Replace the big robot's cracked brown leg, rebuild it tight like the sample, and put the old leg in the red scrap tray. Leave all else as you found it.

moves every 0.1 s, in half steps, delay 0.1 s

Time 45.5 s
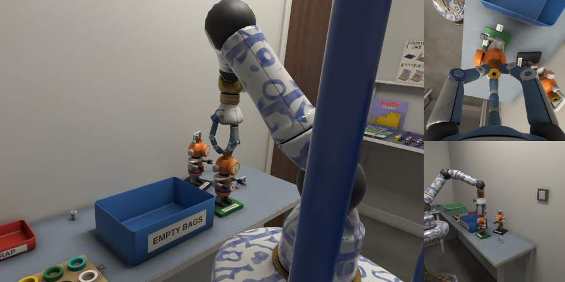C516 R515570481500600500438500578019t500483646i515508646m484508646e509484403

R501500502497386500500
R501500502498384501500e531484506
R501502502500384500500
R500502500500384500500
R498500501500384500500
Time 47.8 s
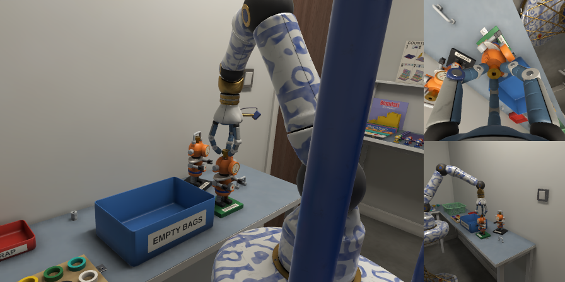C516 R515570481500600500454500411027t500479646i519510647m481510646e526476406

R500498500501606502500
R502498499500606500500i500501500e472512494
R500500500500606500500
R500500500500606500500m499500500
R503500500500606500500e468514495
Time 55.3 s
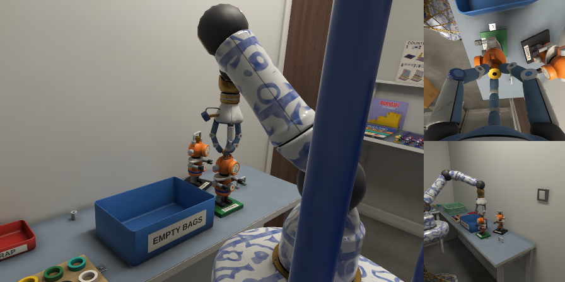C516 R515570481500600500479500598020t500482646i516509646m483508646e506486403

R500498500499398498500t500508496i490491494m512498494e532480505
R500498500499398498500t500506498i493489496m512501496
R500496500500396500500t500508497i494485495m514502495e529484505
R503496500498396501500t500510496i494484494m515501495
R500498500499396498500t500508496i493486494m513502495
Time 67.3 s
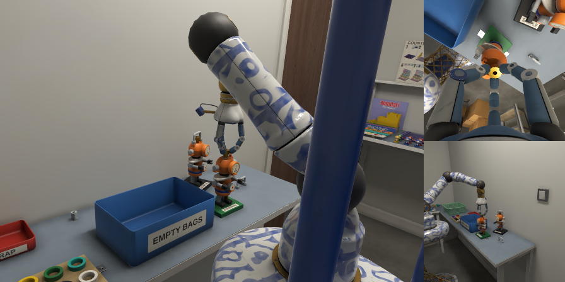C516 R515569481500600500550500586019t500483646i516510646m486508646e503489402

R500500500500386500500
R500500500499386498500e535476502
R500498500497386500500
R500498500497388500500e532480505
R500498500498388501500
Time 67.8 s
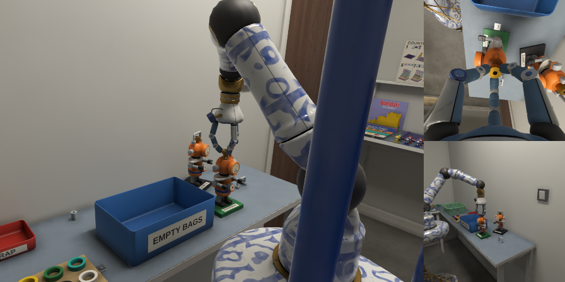C516 R516569481500600500452500588019t500483646i516510646m486508646e512482403

R499498498500386500500
R499498498500386500500e531486503
R499498498500386500500
R499500498499386498500
R502498499497386500500e525490506
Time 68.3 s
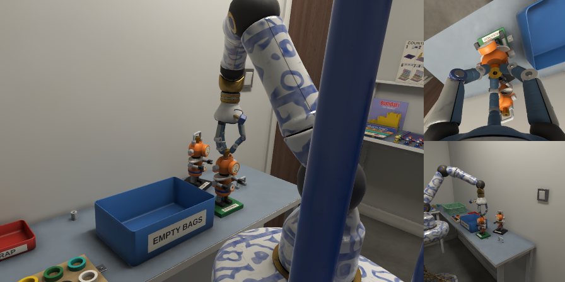C516 R515569481500600501400500504019t500483646i516509646m486508646e520477404

R502498499497386500500
R500500497500386500500t500512495i485489491m515495492
R500500497500388500500
R500498497497388500500e519494505
R502498499497394500500
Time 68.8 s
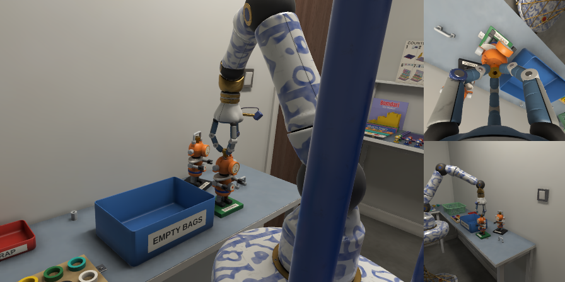C516 R515569481500600501445501416019t500483647i516509646m486508646e528475406

R502500499500432500500
R502500499500474500500
hold
hold
R502500499500500500500t500509496i488493494m511496495
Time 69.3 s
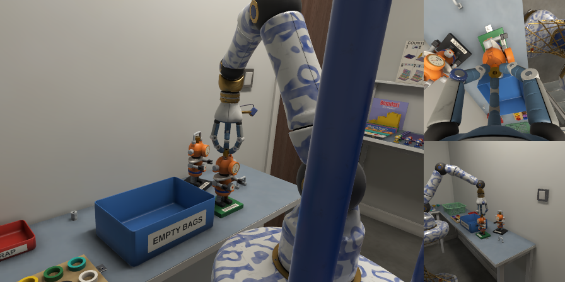C516 R515569481500600500493500400019t500483647i517509646m486508645e530474407

Rt500503499i496497499m504499499
Rt500499500i501500500m499500500
R502500499500508500500t500499500i501500500m499501500
R502500499500546500500t500498499i501501499m499501499
R500500500500588500500t500498499i502501499m499501499
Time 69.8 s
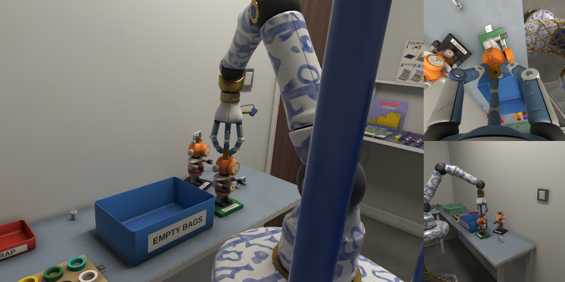C516 R516569481500600500491500400022t500481647i518510647m484509646e530474407

R500500500500610500500t500494500i505503500m495503500e474508493
R500500500500614500500t500494500i504503500m494504500
R500498500500612500500t500496500m495503501
R500500500503612500500
R500500500503614500500e470510491
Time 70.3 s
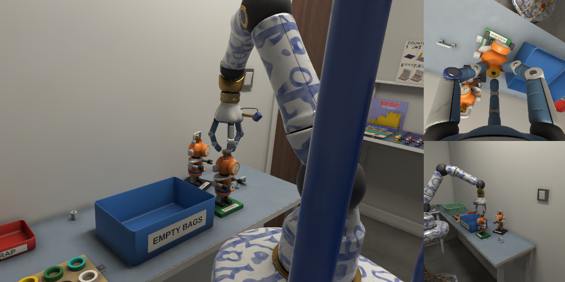C516 R516569481500600500416500446034t500474647i522512647m479512646e525476406

R500500500500614500500
R500500500500612500500
R500500500500612500500e468514495
R500500500501614502500
R500500500500614500500
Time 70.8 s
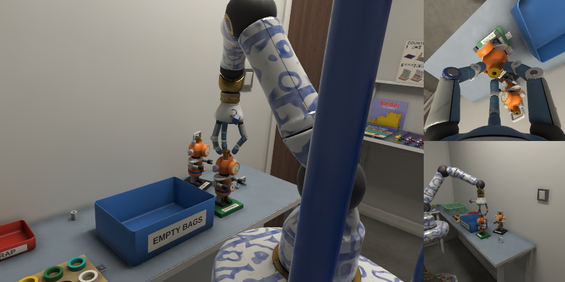C516 R516569481500600500410500544035t500474646i522513647m478513646e517479404

R502500499500612500500e463522496
R500500500500612500500
R500500500503614500500
R500500500503614500500e463526496
R500500500500612500500
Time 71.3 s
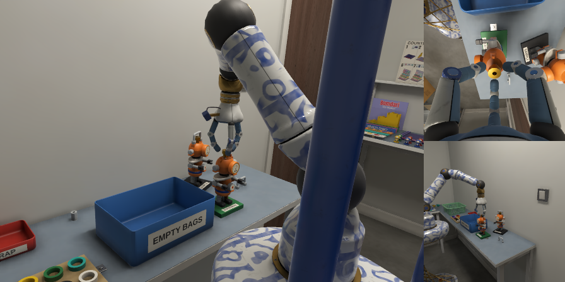C516 R515569481500600500491500600035t500474646i522513647m478513646e508484403

R500502500500612500500
R501502502501612502500e466532499
R500500500501614502500
R499500498500614500500
R500500500500612500500t500502500i498499500m502499500e468536502
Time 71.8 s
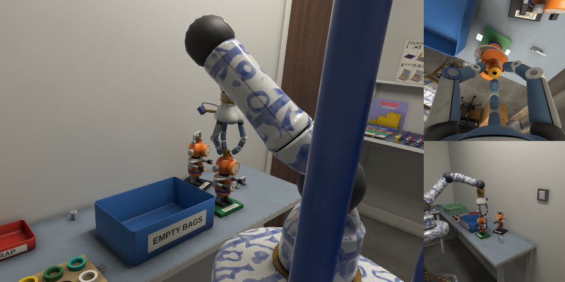C516 R515569481500600500580500560035t500474646i522513647m478513646e499492402

R500500500502612499500t500505500i496498500m504498500
R500500500502614499500i496498500
R500500500501614502500t500505500i496498500m504498500e475536504
R502500499501612502500t500505500i496498500m504497500
R500502500501612502500t500505500i496497500m504497500
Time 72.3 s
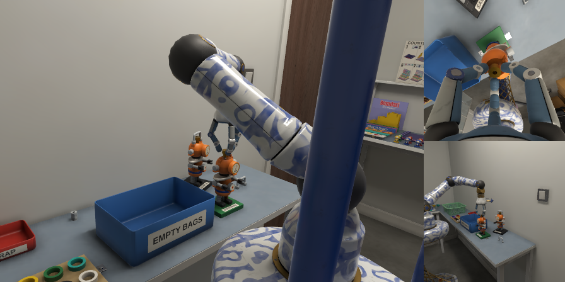C516 R515569481500600500593500462026t500479646i519511647m482511646e492501403

R500502500500606500500t500499500i496497500m504497500e482534507
R502500499500568500500i499500500m504498500
R500500500500518500500t500506498i493498497m505497498
R500500500500458500500t500511496i488495494m510494494
R501500502500412500500i488493494m510493494e515476496
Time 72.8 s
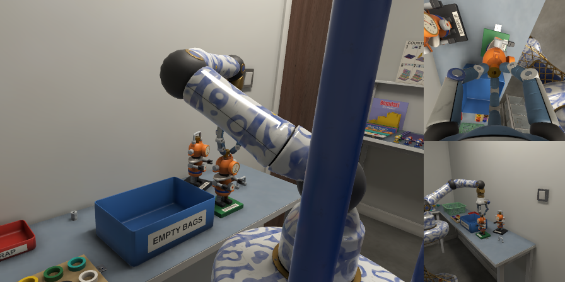C516 R515570481500600500548500412022t500480647i517509647m485509647e488507404

R500500500499390498500i488492494m511493494
R499498498499386498500i491490494m513495494
R502498499499386498500t500511495i490489494m516498493e522464495
R503498500498386501500t500509496i493487494m514502494
R501498502498386501500i494484494m515506495e527466499
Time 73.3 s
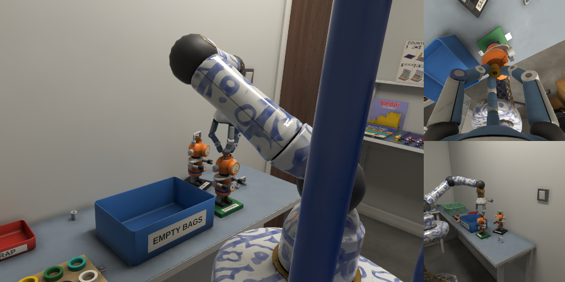C516 R515570481500600500599500484019t500483646i513514646m484502646e493499402

R503498500500386500500t500510495i496480493m516508495
R498498504500384500500t500512494i495478492m516505494
R497498505500384500500i496477492e531466501
R495498504500384500500t499514494i498477494m510498495
R494498499500384500500i497479494m511496495
